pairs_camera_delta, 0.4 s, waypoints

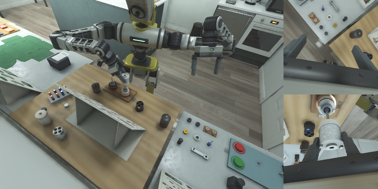R -101 -100 795, 44 59 68, 0 -75 66, 51. L 306 -107 654, 1 94 35, -98 7 -16, 110. Base. Camera 704, 7 -65 -75

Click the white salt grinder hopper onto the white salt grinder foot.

R: position x=-4 y=+22 z=+26 rotation rx=+0.0 ry=-0.8 rz=-0.4 grip=-8 | L: position x=+0 y=+0 z=+0
